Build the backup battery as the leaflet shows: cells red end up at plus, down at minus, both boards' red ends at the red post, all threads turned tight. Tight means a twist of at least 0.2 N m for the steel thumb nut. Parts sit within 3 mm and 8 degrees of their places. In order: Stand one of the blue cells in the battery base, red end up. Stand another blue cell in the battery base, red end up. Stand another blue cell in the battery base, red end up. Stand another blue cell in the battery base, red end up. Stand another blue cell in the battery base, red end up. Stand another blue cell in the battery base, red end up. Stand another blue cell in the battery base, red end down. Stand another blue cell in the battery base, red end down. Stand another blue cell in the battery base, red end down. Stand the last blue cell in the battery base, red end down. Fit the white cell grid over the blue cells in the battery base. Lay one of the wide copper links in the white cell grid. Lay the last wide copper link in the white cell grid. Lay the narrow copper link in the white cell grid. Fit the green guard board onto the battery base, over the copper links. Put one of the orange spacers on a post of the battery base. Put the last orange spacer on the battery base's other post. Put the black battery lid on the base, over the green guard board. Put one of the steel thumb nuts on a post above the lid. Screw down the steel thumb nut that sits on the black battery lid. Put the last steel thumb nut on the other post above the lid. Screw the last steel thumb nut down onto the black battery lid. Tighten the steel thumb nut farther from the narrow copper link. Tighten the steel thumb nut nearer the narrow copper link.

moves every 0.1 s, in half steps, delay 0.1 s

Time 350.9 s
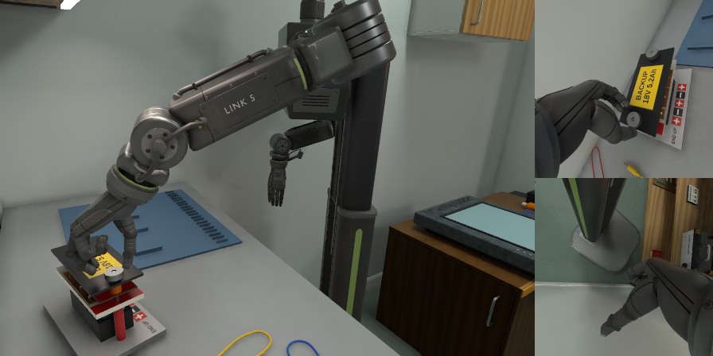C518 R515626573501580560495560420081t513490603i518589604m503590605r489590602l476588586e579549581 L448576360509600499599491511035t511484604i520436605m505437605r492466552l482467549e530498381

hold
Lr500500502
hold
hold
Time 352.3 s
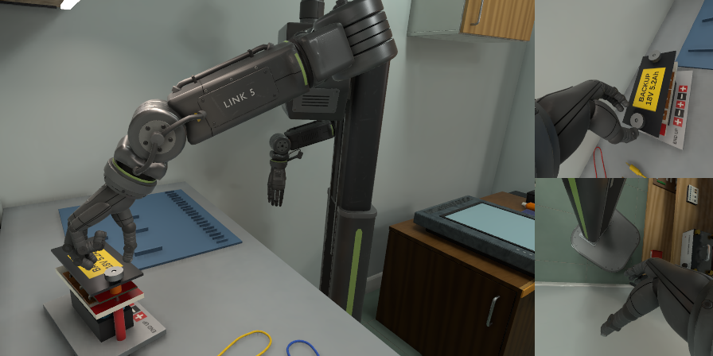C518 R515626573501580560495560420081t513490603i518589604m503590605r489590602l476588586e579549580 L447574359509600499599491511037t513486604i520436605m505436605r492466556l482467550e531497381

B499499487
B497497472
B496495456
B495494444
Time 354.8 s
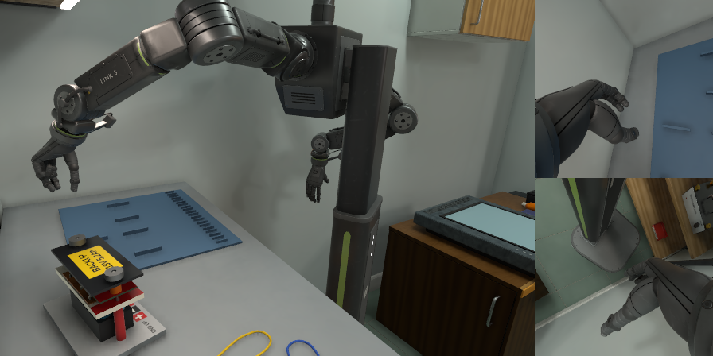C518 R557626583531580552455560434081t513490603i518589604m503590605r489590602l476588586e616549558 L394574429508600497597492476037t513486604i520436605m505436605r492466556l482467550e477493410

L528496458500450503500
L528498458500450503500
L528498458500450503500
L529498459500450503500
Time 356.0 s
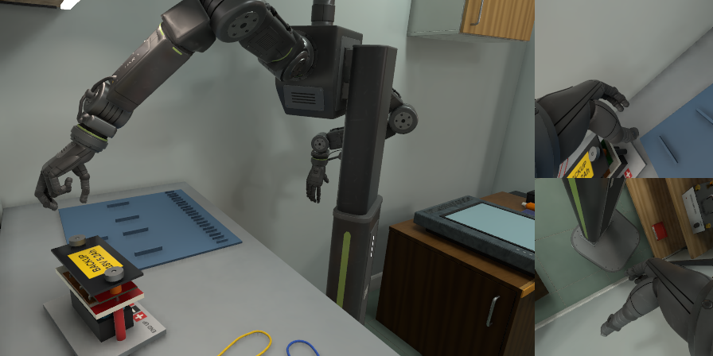C518 R557626583531580552455560434081t513490603i518589604m503590605r489590602l476588586e616549558 L407573408504600502583496556037t513486604i520436605m505436605r492466556l482467550e485484408

L529500459499450502500
L528500461497450500500
L527498460497450500500
L527498460496450502500
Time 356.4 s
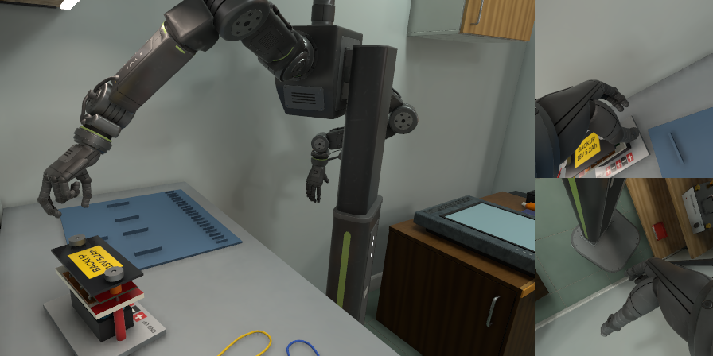C518 R557626583531580552455560434081t513490603i518589604m503590605r489590602l476588586e616549558 L412573401502600503564497577037t513486604i520436605m505436605r492466556l482467550e486483408

L528498458496450502500
L529498459497450500500
L529498459497450500500
L529500459497450500500
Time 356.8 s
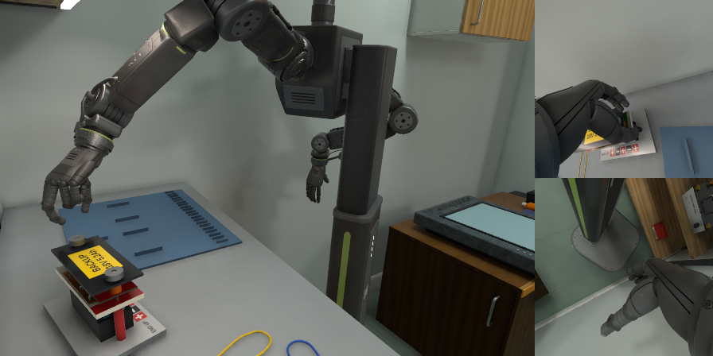C518 R557626583531580552455560434081t513490603i518589604m503590605r489590602l476588586e616549558 L416573394501600502541498591037t513486604i520436605m505436605r492466556l482467550e486484408

L529504459497450500500
L528512461497452500500
L523526467497460500500
L517536477497470500500
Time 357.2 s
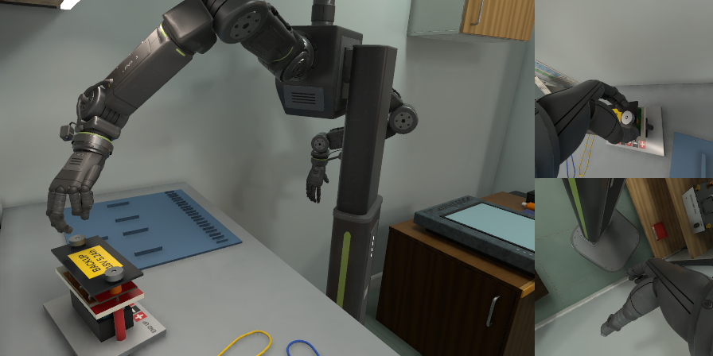C518 R557626583531580552455560434081t513490603i518589604m503590605r489590602l476588586e616549558 L421574387500600501514499599037t513486604i520436605m505436605r492466556l482467550e485485408

L510532488
hold
hold
hold
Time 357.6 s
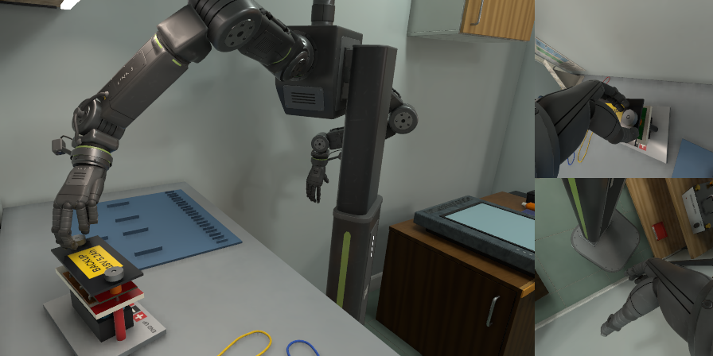C518 R557626583531580552455560434081t513490603i518589604m503590605r489590602l476588586e616549558 L423579384500600500501500600037t513486604i520436605m505436605r492466556l482467550e483488408

hold
hold
hold
L497500503
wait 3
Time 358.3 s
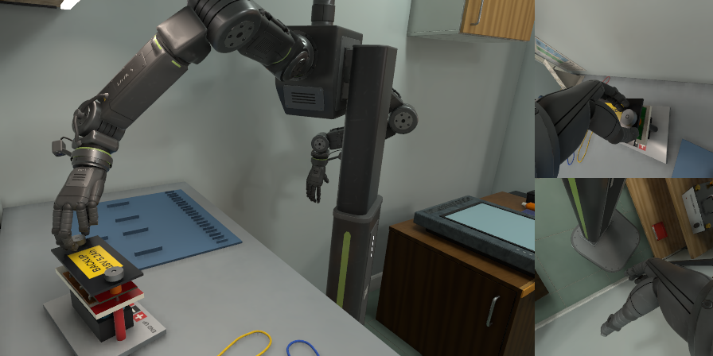C518 R557626583531580552455560434081t513490603i518589604m503590605r489590602l476588586e616549558 L423579384500600500501500600037t513486604i520436605m505436605r492466556l482467550e483488408

hold
L503502500511498499500t500496500i500505500m500505500
L501504498521498500500
L501504498521498500500t500496500i500505500m500505500
Lt500496500i500505500m500505500
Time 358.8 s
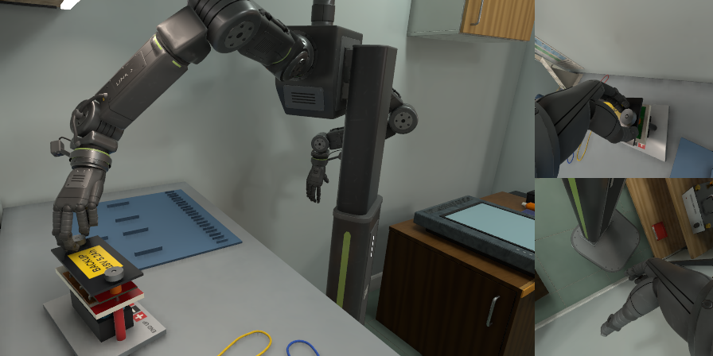C518 R557626583531580552455560434081t513490603i518589604m503590605r489590602l476588586e616549558 L423580384501600504500496600032t513483604i520439605m505439605r492466556l482467550e483488408

Li500505500m500505500
L500502503t500497500i500505500m500505500
Lt500497500i500506500m500505500
Lt500496500i500506500m500501500
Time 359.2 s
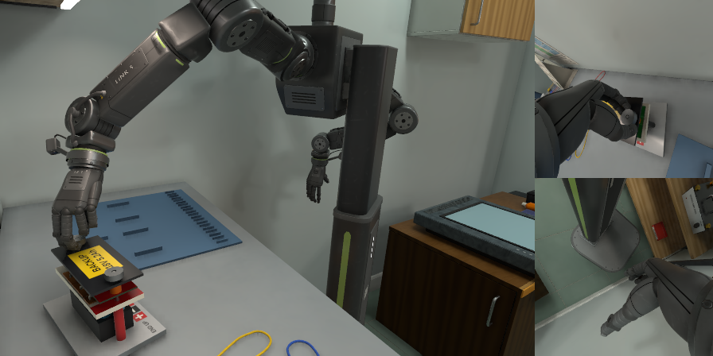C518 R557626583531580552455560434081t513490603i518589604m503590605r489590602l476588586e616549558 L423580384500600510500490600024t513480604i520443605m505444605r492466556l482467550e483488408

Lt500501501i500506500
L500502506502504501500t500490498i499505498m500506498r500500499l500500499
L500504506500514500500t502479493i498510496m499511495r500500497l501500498
L500502506500528500500t503471488i498514494m499515493
L499502504500538500500l501500498
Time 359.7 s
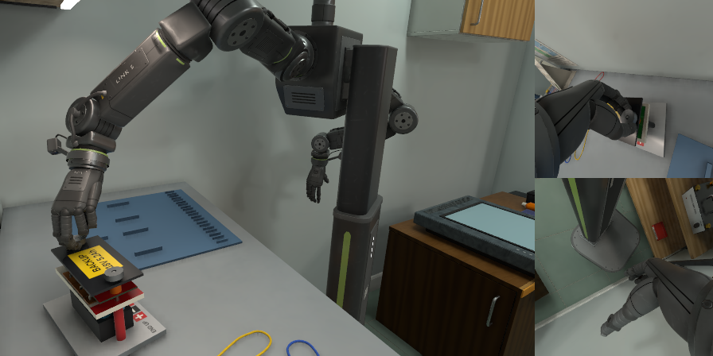C518 R557626583531580552455560434081t513490603i518589604m503590605r489590602l476588586e616549558 L423580384500599510503490599018t513477604i520446605m505447605r492466554l482467549e484487408

L499500504500542500500t502472489i498515495m500515494r500500498l501500498
L497500503500544500500t500473489r500500498
L499500504501542498500r500500498l500500498
L499500504501532498500t498475490i498514495m499513494r500500498l500500498
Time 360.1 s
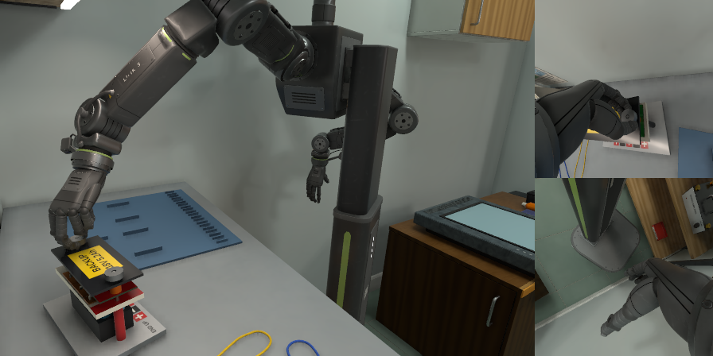C518 R557626583531580552455560434081t513490603i518589604m503590605r489590602l476588586e616549558 L423580384503600509526490596017t517477604i520447605m506448605r492466552l483467547e485485408

Lt497472488i498515495m499513494r500500498
Lt496472488r500500498l500500498
Lt495472488r500499498
Ll500499499
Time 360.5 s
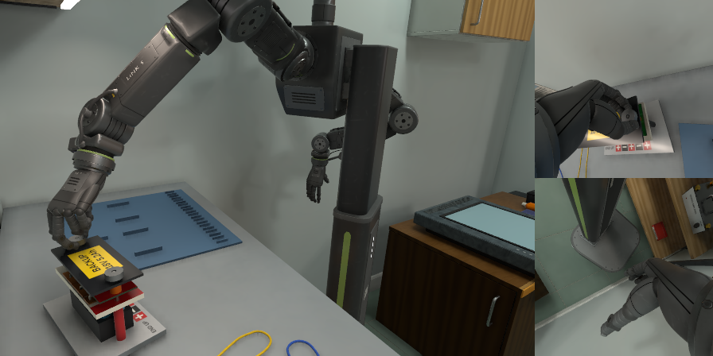C518 R557626583531580552455560434081t513490603i518589604m503590605r489590602l476588586e616549558 L423580384504599509535490593016t518477604i521447605m505448605r492466550l482467545e487484408

hold
L499500504502506501500
L498500506502516501500t494473488r499499499l500499499
L498500506500524500500
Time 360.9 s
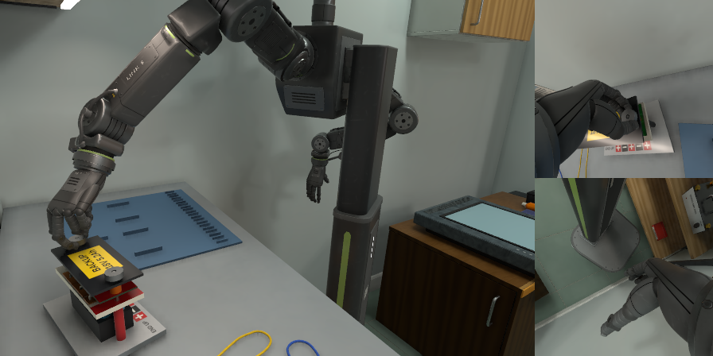C518 R557626583531580552455560434081t513490603i518589604m503590605r489590602l476588586e616549558 L423580384504599509537490592016t517477604i521447605m506448605r492465548l482466544e487484408

L498500506500530500500
L499500504500526500500
hold
Lt494472488i497514495r500499499l500499500
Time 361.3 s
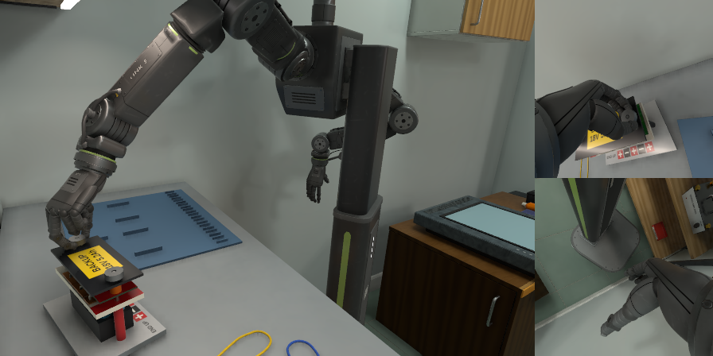C518 R557626583531580552455560434081t513490603i518589604m503590605r489590602l476588586e616549558 L423580384505599509548490587017t516477604i521447605m506448605r491465547l482465543e488483408

hold
hold
L500500506500502500500
Lt493473488
hold
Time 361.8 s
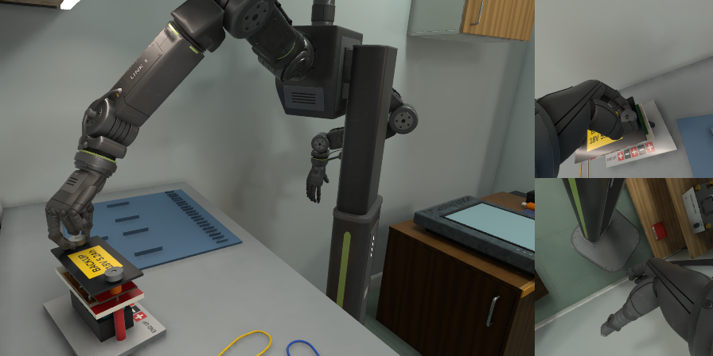C518 R557626583531580552455560434081t513490603i518589604m503590605r489590602l476588586e616549558 L423580384505599508551490585017t516477604i520447605m506448605r491464547l482464543e488482408

hold
L500500506501512498500e508504497
L502500504501524498500
L500500503500534500500
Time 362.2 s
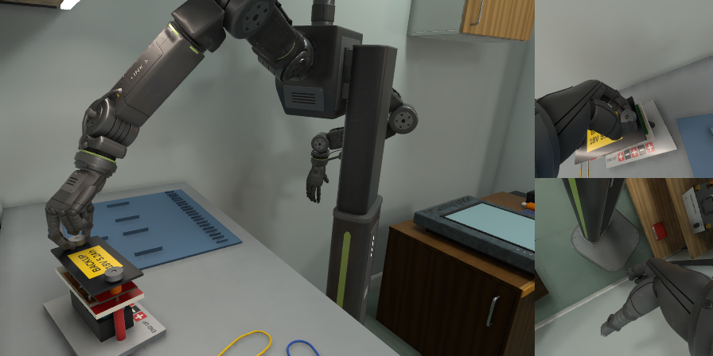C518 R557626583531580552455560434081t513490603i518589604m503590605r489590602l476588586e616549558 L423580384506599508553490584017t515477604i519447605m506447605r491464547l482464543e488482408

L502500504500536500500
L502500504500526500500
L502500504500516500500t493473488
hold
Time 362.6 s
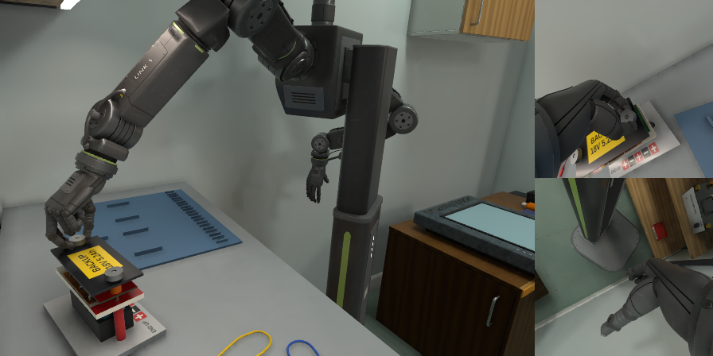C518 R557626583531580552455560434081t513490603i518589604m503590605r489590602l476588586e616549558 L423580384507599507566490574017t515477604i519447605m506447605r491464547l482464543e489482407

hold
hold
L502500504501514498500
L500500503501526498500
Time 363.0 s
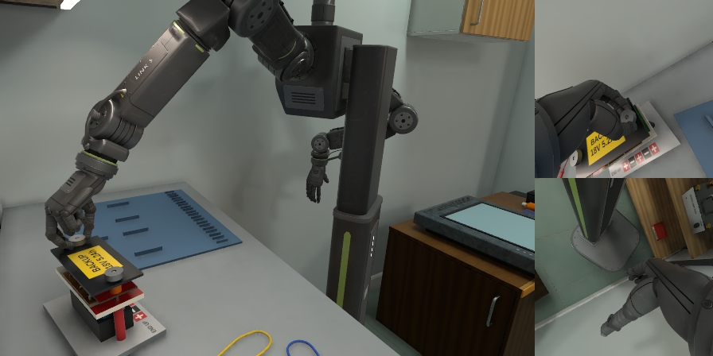C518 R557626583531580552455560434081t513490603i518589604m503590605r489590602l476588586e616549558 L423580384507600507568490573017t514477604i519447605m506447605r491464547l482464543e490482407

L500500503500536500500
L500500503500538500500
L500498503500528500500
L500498503500516500500t492473488i499514495
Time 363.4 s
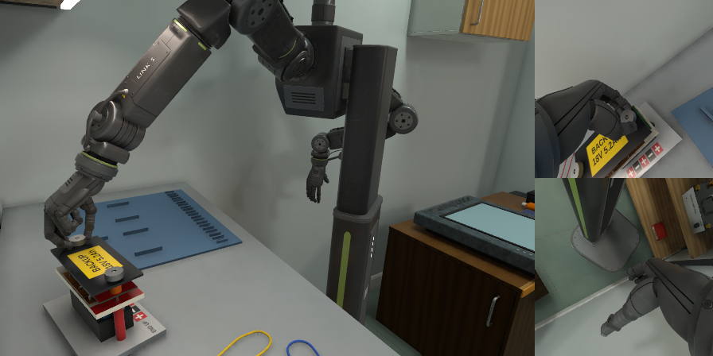C518 R557626583531580552455560434081t513490603i518589604m503590605r489590602l476588586e616549558 L423580384508599506579490560017t514477604i519447605m506447605r491464547l482464543e489481408

L502498501500508500500
hold
L504498501t498472489i498510497
hold
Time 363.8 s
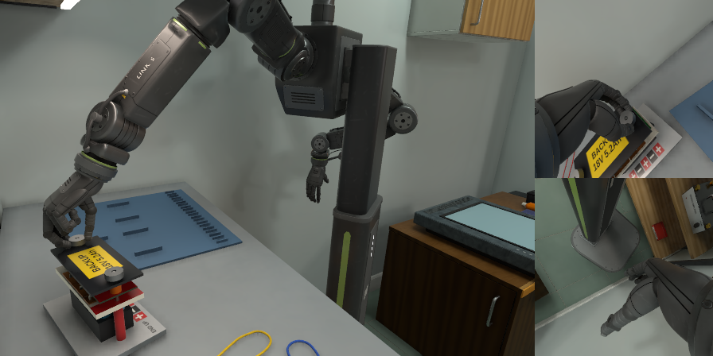C518 R557626584531580552455560434081t513490603i518589604m503590605r489590602l476588586e616549558 L422580384508599506582490556017t509477604i521449605m506447605r491464547l482464543e489480408

hold
Lt500472489i498510496
L504500501500504500500
L504500501500512500500
L504500501500516500500
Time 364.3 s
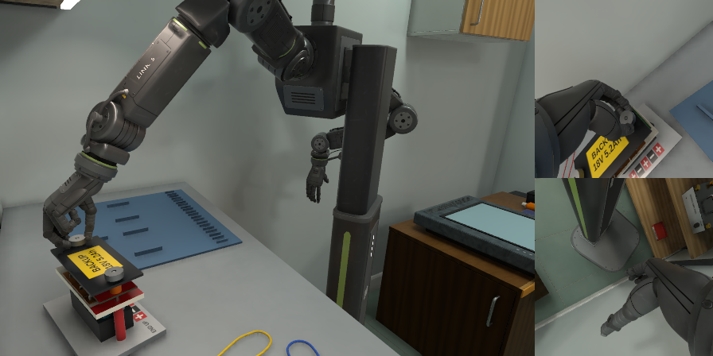C518 R557626584531580552455560434081t513490603i518589604m503590605r489590602l476588586e616549558 L422580384508600505582490556017t509477604i521449605m506446605r491464547l482464543e489480408

Lt502472488
hold
hold
hold
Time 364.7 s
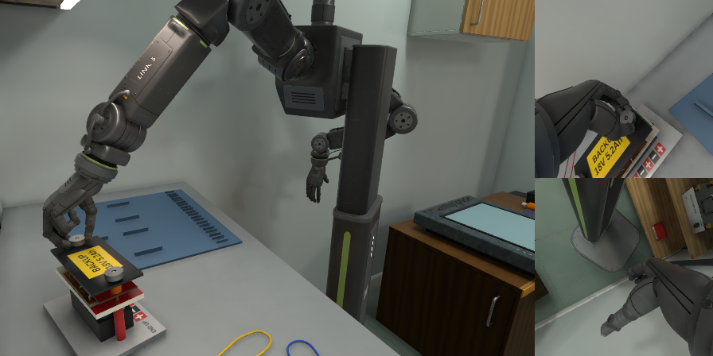C518 R557626584531580552455560434081t513490603i518589604m503590605r489590602l476588586e616549558 L423580384508600505586490550017t510477604i521449605m506446605r491464547l482464543e488480408

hold
Lt500485496i498506498m499508497
Lt499500500i500501500m500501500
Lt500501500i500499500m500499500
Lt500501500i500499500m500498500
Lt499501500i500498500m500498500
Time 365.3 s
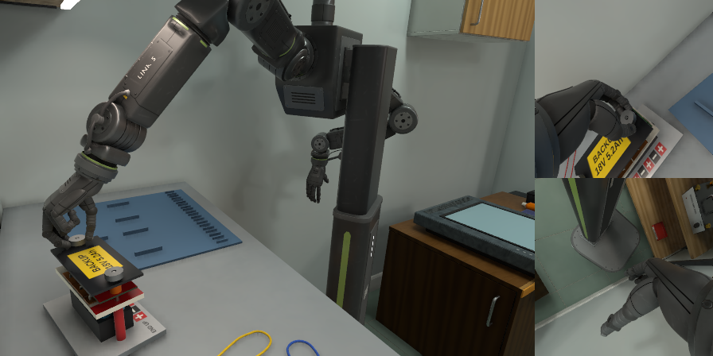C518 R557626583531580552455560434081t513490603i518589604m503590605r489590602l476588586e616549558 L423580384508600505586490550020t511479604i521447605m506445606r491464547l482464543e488480408

Lt499502500i500497500m500497500
L502500501t500508500i500490500m500491500r500501503l500502502
Lt501507500i500488500m500489500l500501502
Lt502505500i499487500m499489500r500502506l500501504
Lt501501500i498490499r500500504
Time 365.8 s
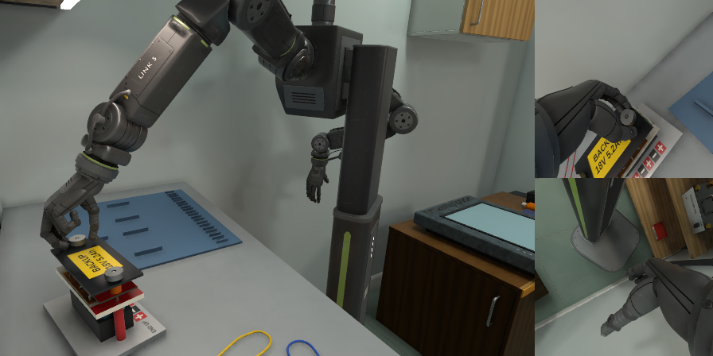C518 R557626584531580552455560434081t513490603i518589604m503590605r489590602l476588586e616549558 L423580384509600505586490550033t511485604i521440605m506438605r491465549l481466544e488479408

Lt501500500r500500503l501502503
Lr500500502l501501503
Li499499500
Li500501501m500499501
